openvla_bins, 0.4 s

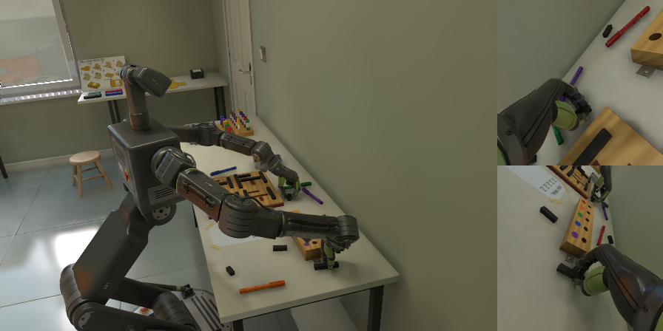R 250 302 1244, 7 90 44, -6 -43 90, 10, tips 15 33 124, 24 57 126, 7 58 125, -10 43 56, -22 42 51. L 168 124 1642, 8 90 42, -99 3 14, 10, tips 15 -33 124, 24 -58 125, 7 -58 125, -10 -42 56, -22 -42 51. Base. Camera 832, -7 -90 -42

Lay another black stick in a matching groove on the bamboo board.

123 103 126 129 128 127 0 128 128 128 128 128 128 128 128 128 128 128 128 128 128 128 119 107 127 129 124 122 0 128 128 128 128 128 128 128 128 128 128 128 128 128 128 128 128 128 128
